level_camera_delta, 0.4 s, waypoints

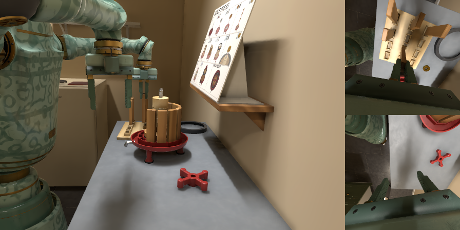R -151 131 612, 5 99 -12, 92 0 39, 76. L -119 189 1075, 1 100 -1, 99 -1 13, 11. Base. Camera 362, 1 24 97, 100 -4 0

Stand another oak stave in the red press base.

R500500500 L486456364500468500489 B500500500
